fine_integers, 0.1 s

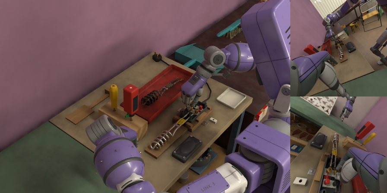R 483 -90 904, -1 0 -100, 24 97 0, 1, tips 13 34 124, 17 57 126, 6 44 67, -10 42 59. L 435 324 984, 1 0 -100, -23 97 0, 66, tips 15 8 124, 16 -102 125, 6 -43 74, -10 -40 66. Base. Camera -154 909 1926, 51 -57 -64, -74 -68 2
48292,-8990,90387,-3863,-31099,32,130,1283,3397,12363,1651,5690,12554,641,4365,6687,-1032,4154,5892,43489,32409,98365,-3560,31135,-40,6584,1536,823,12423,1561,-10177,12507,609,-4346,7398,-1008,-4027,6595,0,0,0

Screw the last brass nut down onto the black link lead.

48294,-8978,90385,-8018,-30292,14,54,2019,6078,11209,2077,3026,11268,639,4359,6569,-1030,4171,5795,43487,32393,98376,-3558,31133,-4,6574,1543,801,12429,1566,-10162,12505,610,-4365,7377,-1008,-4026,6604,1,-2,0
